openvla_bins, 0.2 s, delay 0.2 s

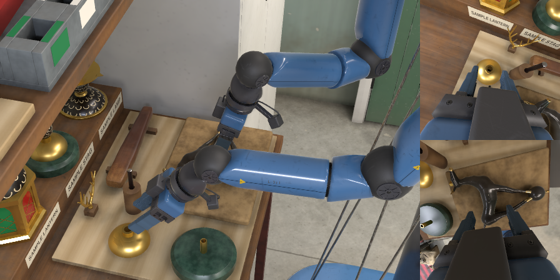R 28 8 1445, -28 68 68, 25 -63 73, 72. L -147 157 1321, -69 49 53, 7 -68 73, 52. Base. Camera 1118, 1 -73 -68

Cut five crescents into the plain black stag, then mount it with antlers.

122 143 143 128 128 127 196 118 137 140 128 128 128 140 128 128 128
